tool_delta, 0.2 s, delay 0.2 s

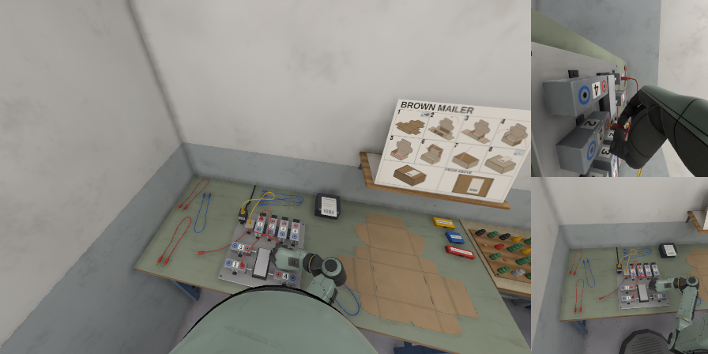R 65 821 347, -17 66 73, -98 -10 -14, 0, tips 23 41 128, 24 67 131, 8 54 78, -13 51 68. Base. Head 7 46. Camera 893, 0 72 70, 100 0 0

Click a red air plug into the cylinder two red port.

R508499494500500500501t502507497i501494497m500500498r500501499 B500500500
